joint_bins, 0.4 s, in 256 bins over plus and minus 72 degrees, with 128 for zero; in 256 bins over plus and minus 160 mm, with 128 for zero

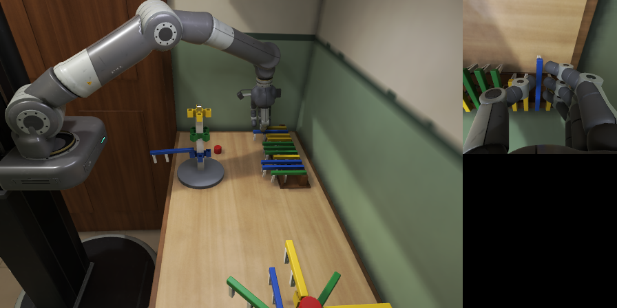R joints -17 54 15 62 -32 71 -79, 720 311 106, 7 6 -100, -2 100 6, 13, tips 0 -19 176, 30 17 178, 0 17 178, -30 17 178. Torso joints 725. Base. Camera 514 -698 675, 7 81 -58, 100 -6 4

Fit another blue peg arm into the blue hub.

128 128 128 129 128 127 128 23 128 128 128 128 128 128 128 128 128 128 128 128 128 128 128 128
